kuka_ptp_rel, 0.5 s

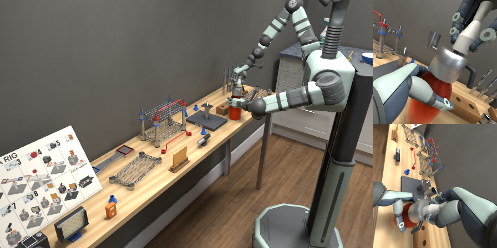R joints 159 23 -10 133 -5 9 -38, 440 -260 227, 0 0 -100, 96 27 0, 19, tips 12 22 104, 19 54 105, 3 53 105, -10 48 103. L joints 66 -8 57 79 -35 46 -23, 450 -267 120, 14 -95 -26, -99 -14 -1, 72, tips 13 4 105, 17 -82 106, 3 -78 107, -10 -80 103. Torso joints 837. Base. Camera 428 1490 914, 16 -86 -49, -98 -18 1

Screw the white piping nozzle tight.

R: PTP_REL {A1 -4.64, A2 -26.36, A3 13.12, A4 0.45, A5 25.22, A6 -2.79, A7 74.33}
R: GRIP(4.4)
R: SET_thumb({thumb_x 1.6, thumb_y -0.3, thumb_z 0.7})
R: SET_index({index_x -0.7, index_y -1.1, index_z -0.1})
L: PTP_REL {A1 -0.05, A2 -0.17, A3 0.03, A4 -0.13, A5 0.08, A6 0.08, A7 -0.02}
L: GRIP(56.8)
